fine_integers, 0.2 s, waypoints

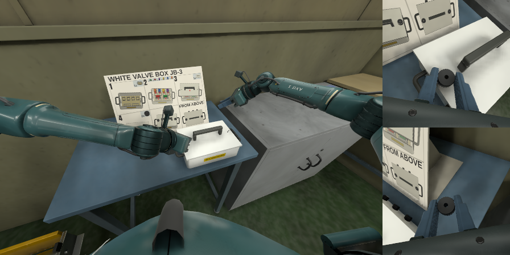R 645 -229 113, 42 60 -67, 82 -57 0, 26. L 451 -24 93, 62 -43 -66, -57 -82 0, 27. Base. Head -7 41. Camera 112 -10 446, 75 -9 -66, -12 -99 0
64457,-22892,11264,-22846,-11933,-10085,2633,45077,-2368,9335,25388,-7929,11444,2682,0,0,0,-1205,7205

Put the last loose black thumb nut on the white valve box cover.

60856,-23466,13559,-22851,-11788,-10147,1634,45085,-2255,8957,25497,-7946,11353,1666,17,-2,-4,-1232,7201
